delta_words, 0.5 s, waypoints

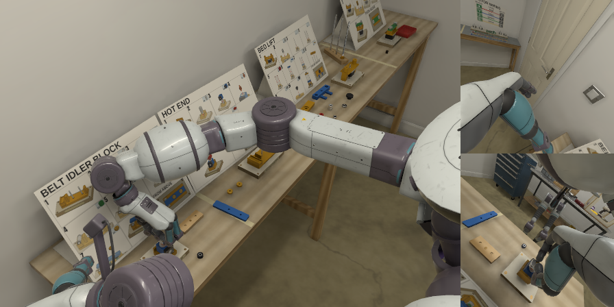R -187 930 713, 0 100 0, 91 0 -41, 0, tips 24 44 132, 27 71 135, 9 54 92. L -286 593 348, -42 61 67, 74 -19 64, 119, tips 21 14 152, 30 -130 154, 6 -130 154. Base. Camera 1017, 0 65 76, 100 0 0

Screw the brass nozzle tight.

R left 3 down 2 cw 43 open 1t500503499i500497499m500500494 L right 0 tipaway 0 B500500500
